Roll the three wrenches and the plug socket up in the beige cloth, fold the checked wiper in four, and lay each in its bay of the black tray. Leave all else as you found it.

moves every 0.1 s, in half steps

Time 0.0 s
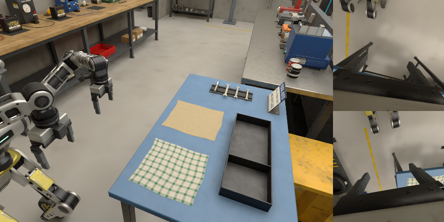C537 R420633364500600500527500596110e366592318 L433650454500600500527500596110e384615504

hold
R500498500 L500498500
R500490500e500490500 L500490500e500490500
R500480500e500480500 L500480500e500480500
R500472500e500470500 L500472500e500472500
R500464500e500464500 L500464500e500464500
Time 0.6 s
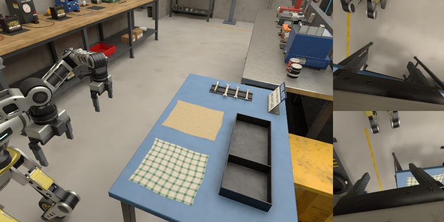C537 R420630364500600500527500596110e366588318 L433646454500600500527500596110e384611504

R500456500e500460502 L500456500e500458500
R500450500e500458504 L500450500e500456498
R500452500e500458502 L500452500e500456498
R500458500e500460500 L500458500e500458500
R500462500e500460500 L500462500e500460500
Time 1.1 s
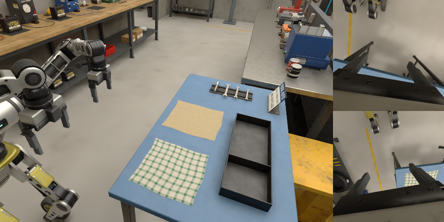C537 R420617364500600500527500596110e366576319 L433634454500600500527500596110e384599503

R500462500e500460500 L500462500e500460500
R500460500e500460500 L500460500e500460500
R500462500e500460500 L500460500e500460500
R500460500e500460500 L500460500e500460500
R500460500e500460500 L500462500e500460500
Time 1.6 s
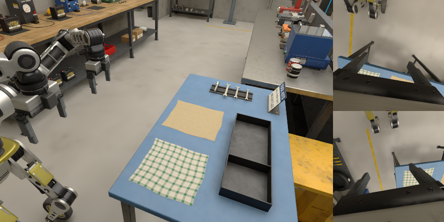C537 R420606364500600500527500596110e366565319 L433622454500600500527500596110e384588503

R500460500e500460500 L500460500e500460500
R500462500e500460500 L500460500e500462500
R500464500e500462498 L500462500e500462500
R500462500e500462500 L500462500e500462500
R500462500e500462500 L500464500e500462500
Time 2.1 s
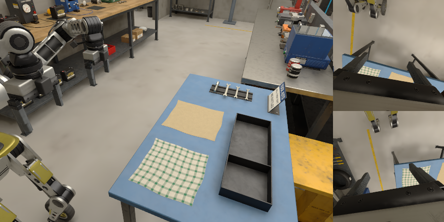C537 R420595364500600500527500596110e366554319 L433611454500600500527500596110e384577503

R500462500e500462500 L500462500e500462500
R500462500e500462500 L500462500e500462500
R500462500e500462500 L500462500e500462500
R500462500e500462498 L500464500e500462500
R500460500e500460500 L500460500e500460500
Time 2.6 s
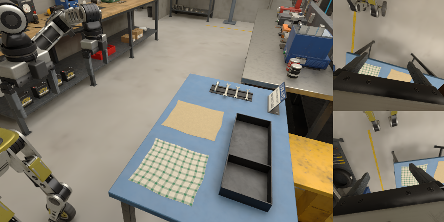C537 R420583364500600500527500596110e366543319 L433600454500600500527500596110e384566503

R500460500e500460500 L500460500e500460500
R500462500e500460500 L500462500e500462500
R500464500e500462498 L500464500e500462502
R500470500e500462496 L500470500e500464502
R500478500e500468496 L500478500e500472502
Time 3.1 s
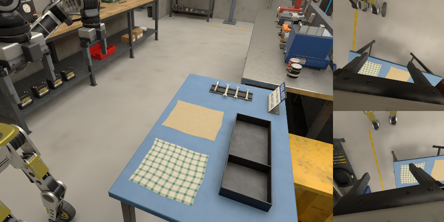C537 R420574364500600500527500596110e366532318 L433590454500600500527500596110e384555504

R500488500e500482498 L500488500e500484502
hold
L500498500
hold
hold
hold
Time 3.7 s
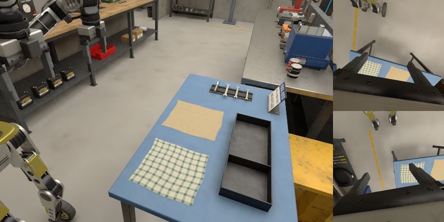C537 R420572364500600500527500596110e366530318 L432588454500600500527500596110e384553504

B500500501
B501500507
B503500516
B505500525
B507500534
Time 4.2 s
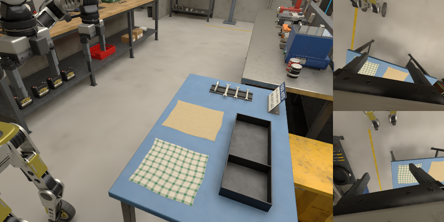C537 R423572369500600500522500598110e371530320 L430588460500600500522500598110e381553506

L500500502 B508500543
R500498502 B510501551
B511501557
R502500502 L500500502 B512501563
B513501568
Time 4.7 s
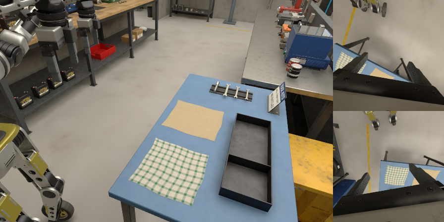C537 R432571391500600500500500600110e391530330 L420588481500600500500500600110e362553515

B514501572
R500500502 B514501576
B515501578
B515501579
B515501578
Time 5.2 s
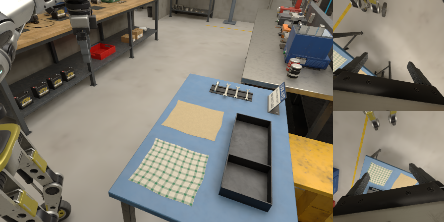C537 R437572422500600500470500596110e415530352 L398588504500600500470500595110e334553519

B515501577
B514501575
B513501572
B513501567
B512500561
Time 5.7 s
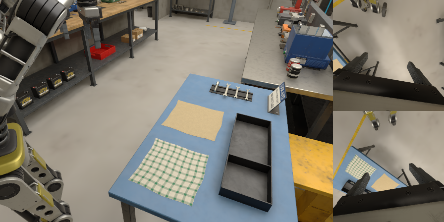C537 R433571451500600500445500584110e431530378 L373588519500600500445500584110e306553516

B510500555
B509500548
B508501540
L502500500 B506501532
R502500498 B504500523
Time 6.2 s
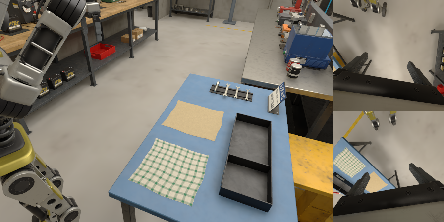C537 R427572467500600500432500574110e438530396 L357588525500600500432500574110e290553510

B503499514
L502498498 B502500505
B506500500
B514500499
B524500500
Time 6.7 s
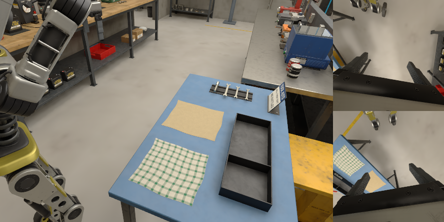C537 R429571471500600500431500573110e440530400 L358588527500600500431500573110e290553511

B534500501
B543500501
B550500500
B555500500
B560500500
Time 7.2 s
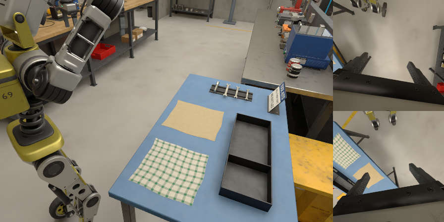C537 R449571489500600500431500573110e458530417 L378588546500600500431500573110e308553528

B564500500
B566500500
B566500500
B565500500
B563500500
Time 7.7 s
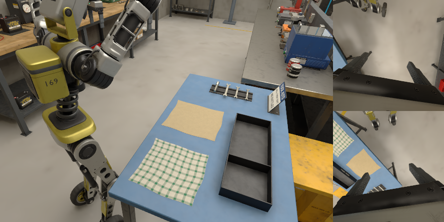C537 R473572512500600500431500573110e485530442 L402588569500600500431500573110e335553553

B560500500
B555500500
B549500500
B542500500
B534500500
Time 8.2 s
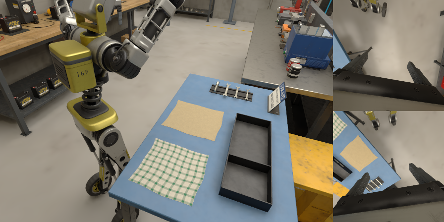C537 R496572534500600500431500573110e506530463 L425588591500600500431500573110e356553573

B524500500
B515500500
hold
B501500496
B502500488
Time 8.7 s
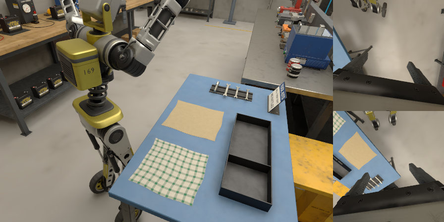C537 R500571537500600500432500573110e512530467 L430588594500600500432500573110e362553579

B504500479
R504502500 B506500471
B508500464
L502500498 B509500456
R502500500 B510500449
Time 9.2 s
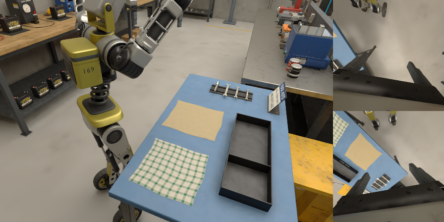C537 R511571528500600500443500582110e513530459 L450588595500600500443500582110e378553588

B511499442
R502500498 B512499437
B513499432
B514499428
B515499425
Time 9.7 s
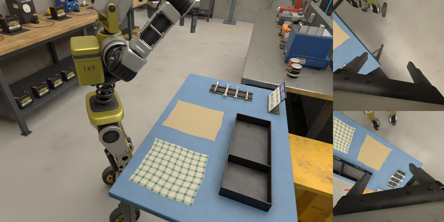C537 R529571507500600500466500594110e513530440 L487588588500600500466500594110e415553599

B515499422
B515499421
L500500498 B515499420
B515499420
B515499422
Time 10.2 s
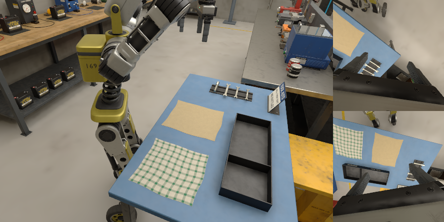C537 R543572478500600500496500600110e506530420 L527588568500600500496500600110e461553601

B514499424
B514499427
B513499431
B512499435
B511499440
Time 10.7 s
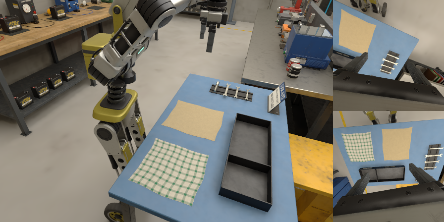C537 R546572450500600500523500597110e495530403 L555588540500600500523500597110e502553590

B511500447
L500500502 B509500454
B507500461
B506500468
B505500476
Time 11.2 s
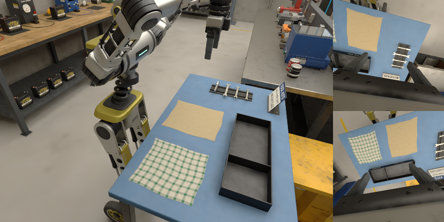C537 R545571434500600500538500592110e486530395 L568588522500600500538500592110e524553578

R502500502 L500500502 B503500485
B501500494
hold
hold
L500500500
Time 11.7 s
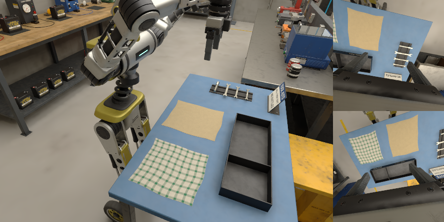C537 R544571433500600500540500592110e485530394 L569588520500600500540500592110e528553576

hold
hold
R498500496 L511522509500514500494e509524507
R497500492 L522544519500528500488e517546512
R497500490 L530556523500532500500e517554514
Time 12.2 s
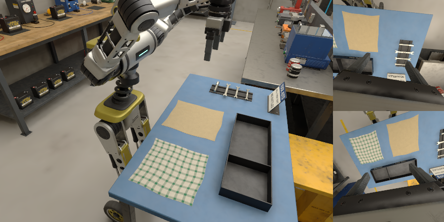C537 R544571432500600500540500592110e485530393 L571593522500600500549500587098e529558577

R495500487 L530558523500534500493e511546511
R492500483 L530558523500536500500
R490500481 L530556523500536500494
R492500479 L530558523500536500500
R493500477 L530558523500536498493
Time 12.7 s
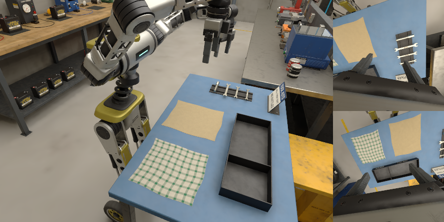C537 R542572427500600500540500592110e482530389 L580609529499600500576501565085e531568580

R491500475 L530558523500534498500
R489500475 L530556523500534500494e504528504
R491500477 L530556523500536500500
R492500479 L530558523500536500493
R491500477 L529558525500536498500
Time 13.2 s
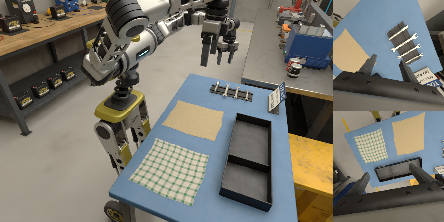C537 R540571420500600500540500592110e479531384 L588625535499600500593501536065e532574581

R490500479 L530558523500536498494
R494500483 L530556523500536500500
R495500487 L530556523500536500493
R497500490 L530558523500534498500e513522493
R497500494 L530558523500534498494
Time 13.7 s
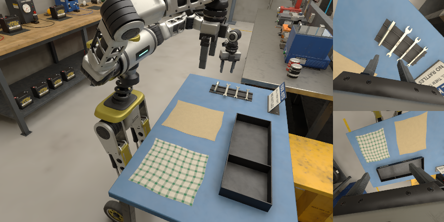C537 R538571416500600500540500592110e477532381 L597643543500600500600500499046e535578579

R498500496 L529558525500536500500
L530556523500536500492
R498500496 L530556523500534498500
L528552521500532498500
R498500498 L519536514500524500500
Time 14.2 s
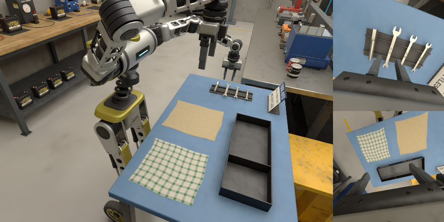C537 R537572415500600500540500592110e476532380 L605658549500600500595500467038e540582574

R500500498 L511520507500514500500
hold
L502500502
hold
hold
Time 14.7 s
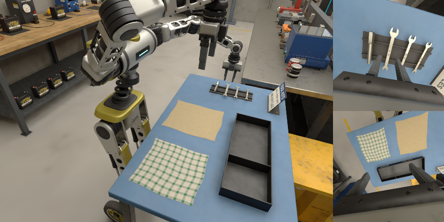C537 R537571415500600500540500592110e476532380 L606660550500600500593500464038e542583573

L502528498
L504554498
R500500500 L504562498
L504556496500500498500e518512482
Re496494504 L502548498
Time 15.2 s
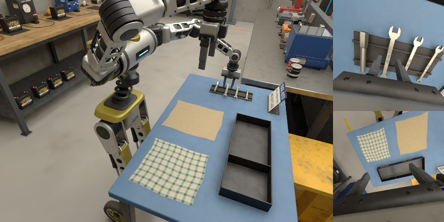C537 R537571415500600500540500592110e476532380 L607673549500600500593500464038e545586569

L500536500
L500522502
hold
L500500498
L500500500500498500462
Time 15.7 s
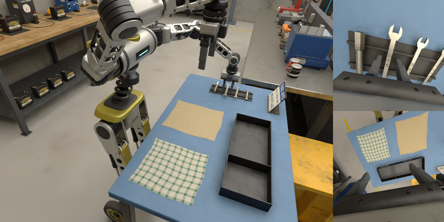C537 R537571415500600500540500592110e475531381 L607677549500600500593500464038e546588568

L500500500
hold
hold
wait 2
L500470500
L496444496
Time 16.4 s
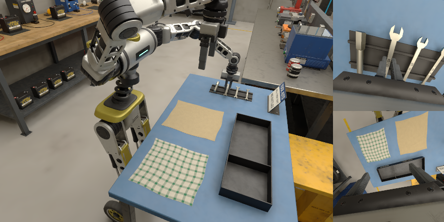C537 R537572415500600500540500592110e475531381 L607675549500600500594500465013e546587569

L483440474500502500500
L465452450
L456472431
L449490420
L445498415
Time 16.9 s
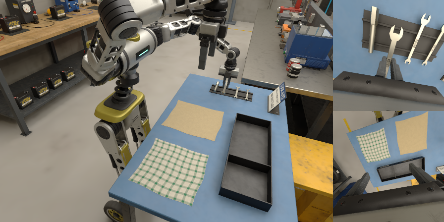C537 R537571415500600500540500592110e475531381 L597665535501600500593500464013e542583573

L445498415
L445500417500502502500
L443500417
L443498417
L445498415498502500500
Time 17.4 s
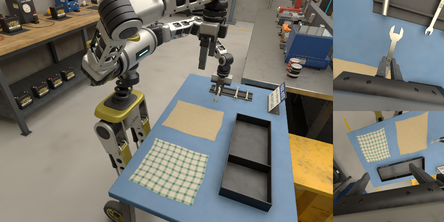C537 R537571415500600500540500592110e475531381 L582664511500600501593500463013e546582568

L445498415e529492457
L445498417
L445498417
L445498417
L445498417500502500500
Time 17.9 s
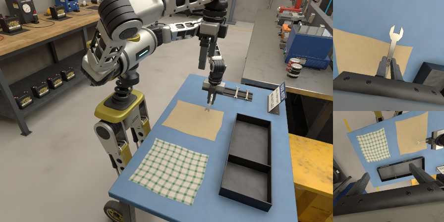C537 R537571415500600500540500592110e475531381 L568664490500600500593500462013e555582553

L447502417e529498425
L452522426e525506424
L460544441e520524434
L479558469e511530457
L495556491
